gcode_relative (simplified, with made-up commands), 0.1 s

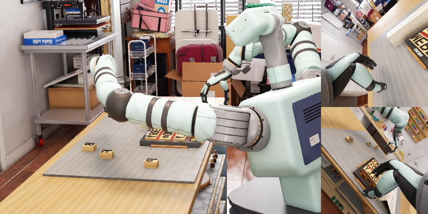R 391 -89 156, 0 0 -100, 79 62 -1, 50, tips 13 8 105, 18 70 105, 3 70 105. L 701 119 121, 0 0 -100, -77 64 0, 53, tips 13 -6 104, 18 -72 105, 3 -72 105. Base. Camera -658 1323 617, 66 -71 -26, -74 -67 -3

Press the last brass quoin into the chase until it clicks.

M2
